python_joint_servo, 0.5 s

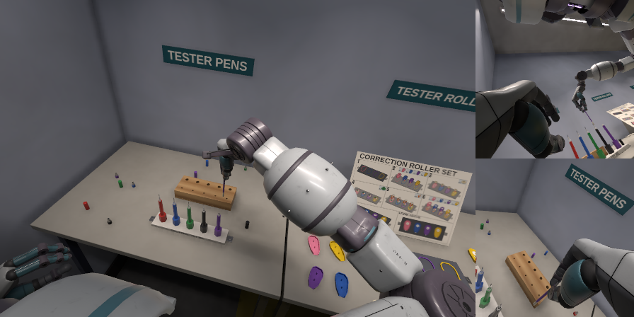R joints 85 61 -56 128 61 -72 38, 634 -173 1106, 8 4 -100, 90 43 9, 0, tips 21 47 153, 25 70 155, 9 54 86. L joints -36 9 16 137 147 -50 -123, 292 177 966, 78 -57 -26, -21 15 -97, 30, tips 22 -33 154, 30 -83 155, 6 -84 154. Torso joints 487. Base. Camera 74 -304 1598, 79 13 -60, 23 -97 8
right.servo_j([1.490, 1.059, -0.972, 2.240, 1.065, -1.259, 0.661])
right.gripper.move(0.000)
right.move_thumb(0.021, 0.047, 0.153)
right.move_index(0.025, 0.070, 0.155)
right.move_middle(0.009, 0.054, 0.086)
left.servo_j([-0.620, 0.159, 0.278, 2.393, 2.562, -0.867, -2.147])
left.gripper.move(0.030)
left.move_thumb(0.022, -0.033, 0.154)
left.move_index(0.030, -0.083, 0.155)
left.move_middle(0.006, -0.084, 0.154)
torso.move(0.487)
base.move(0.000, 0.000, 0.000)

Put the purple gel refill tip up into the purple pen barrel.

right.servo_j([1.457, 1.148, -0.972, 2.382, 1.058, -1.250, 0.739])
right.move_thumb(0.021, 0.051, 0.152)
right.move_index(0.024, 0.066, 0.154)
left.servo_j([-0.619, 0.160, 0.278, 2.395, 2.561, -0.864, -2.146])
left.move_index(0.030, -0.083, 0.154)
left.move_middle(0.006, -0.083, 0.154)
